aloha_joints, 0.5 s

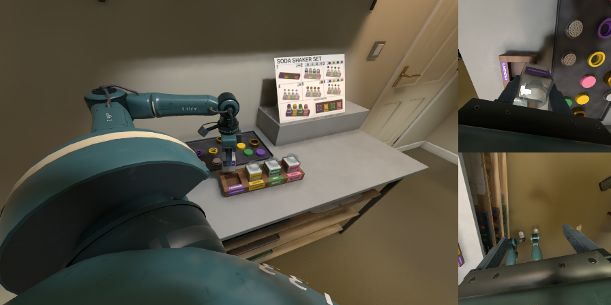R joints 113 39 -101 82 -73 97 -137, 516 -219 280, 0 0 -100, 0 -100 0, 110. L joints 76 92 -81 118 -92 85 -6, 338 424 121, 1 0 -100, 54 84 0, 55. Torso joints 375. Base. Head 54 40. Camera 80 69 513, 45 62 -64, 81 -59 0
[1.329, 1.607, -1.406, 2.067, -1.603, 1.491, -0.110, 0.50, 1.979, 0.675, -1.757, 1.433, -1.267, 1.687, -2.396, 1.00, 0.375, 0.000, 0.000, 0.000, 0.937, 0.697]

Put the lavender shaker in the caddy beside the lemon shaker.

[1.314, 1.684, -1.396, 2.249, -1.593, 1.484, 0.199, 0.41, 1.979, 0.676, -1.757, 1.435, -1.268, 1.686, -2.395, 1.00, 0.375, 0.000, 0.000, 0.000, 0.934, 0.697]
